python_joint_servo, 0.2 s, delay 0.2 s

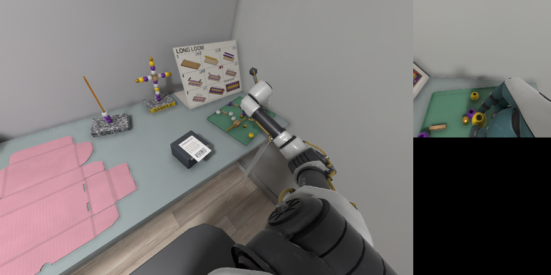R joints 19 61 92 16 -79 116, 507 -663 108, 58 -12 -81, -19 -98 0, 8, tips 15 30 124, 16 63 125, 7 43 67, -10 40 60, -21 40 54. Torso joints 222. Base. Head -35 41. Camera 132 -55 534, 50 -43 -75, -57 -81 8
arm.servo_j([0.324, 1.063, 1.607, 0.277, -1.372, 2.018])
arm.gripper.move(0.008)
arm.move_thumb(0.015, 0.030, 0.124)
arm.move_index(0.016, 0.063, 0.125)
arm.move_middle(0.007, 0.043, 0.067)
arm.move_ring(-0.010, 0.040, 0.060)
arm.move_little(-0.021, 0.040, 0.054)
torso.move(0.222)
base.move(0.000, 0.000, 0.000)
head.move(-0.619, 0.721)

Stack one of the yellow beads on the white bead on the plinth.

arm.servo_j([0.481, 0.888, 1.757, 0.217, -1.498, 1.777])
arm.gripper.move(0.000)
arm.move_thumb(0.015, 0.032, 0.124)
arm.move_index(0.015, 0.060, 0.124)
arm.move_middle(0.007, 0.044, 0.066)
arm.move_ring(-0.010, 0.041, 0.058)
arm.move_little(-0.022, 0.041, 0.054)
head.move(-0.621, 0.722)
